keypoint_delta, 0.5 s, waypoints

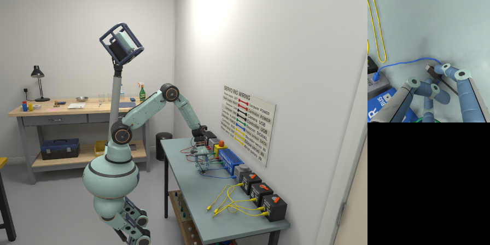R 155 765 1338, 15 86 -49, -23 51 83, 32, tips 0 29 102, 19 11 146, -19 10 147. Base. Camera 795, 1 32 95, 100 -3 0

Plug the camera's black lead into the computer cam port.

R499508500499502503501497496t500500500i500500500m500500500 B500500500
